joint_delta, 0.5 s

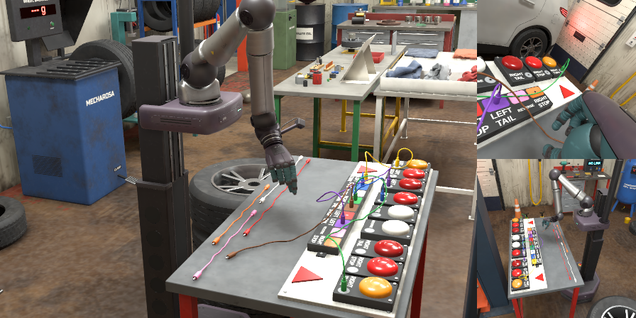R joints 31 56 21 136 36 -68 3, 411 -135 126, 27 -8 -96, 50 -84 21, 12, tips 15 28 124, 15 66 125, 6 44 74, -10 40 66, -21 39 59. Torso joints 878. Base. Camera 877 -1640 764, -37 87 -33, 92 38 -2

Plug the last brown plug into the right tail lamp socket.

R523529332469388519333499t501500500i499500500m500500500r500500500l500500500 B500500500
